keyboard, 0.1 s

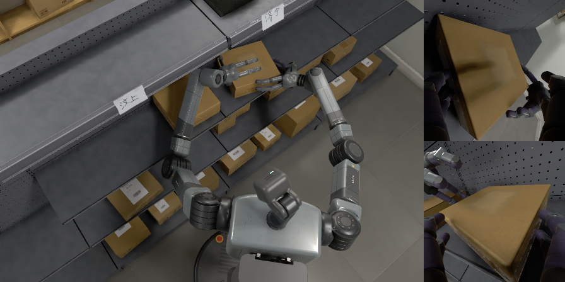R 291 1508 1116, -87 25 42, 47 21 86, 151, tips 22 -104 166, 22 95 170, -22 95 170, -22 -104 166. L 162 1465 1093, 55 59 59, 77 -64 -7, 151, tips 22 100 168, 22 -93 171, -22 -94 171, -22 100 169. Camera 1919, 1 90 43, 100 -1 0

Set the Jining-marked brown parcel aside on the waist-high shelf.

R> d7 r5 s2 thumb 0 -3 -2 index 0 5 -3 middle 0 5 -3 ring 0 -3 -2 L> a5 r5 s6 thumb 0 -5 3 index 0 -6 -1 middle 0 -9 -3 ring 0 -5 3
